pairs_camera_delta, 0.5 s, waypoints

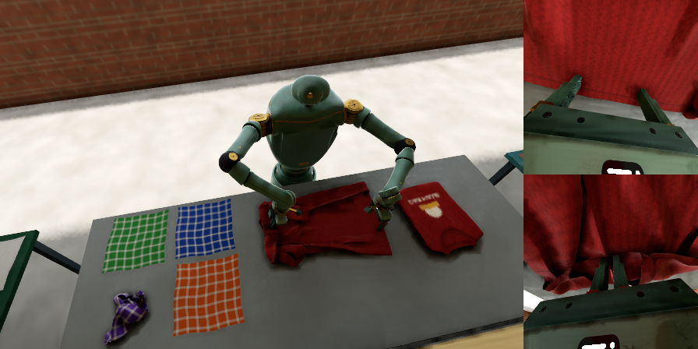R 57 243 1257, -22 65 73, 18 76 -62, 10. L 557 218 1254, 4 62 78, -9 -78 62, 100. Base. Camera 1955, -4 -62 -78

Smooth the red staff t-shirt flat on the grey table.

R: position x=+0 y=+2 z=+2 rotation rx=+0.1 ry=+0.0 rz=+0.0 grip=-3 | L: position x=+1 y=+2 z=+2 rotation rx=+0.1 ry=+0.1 rz=-0.1
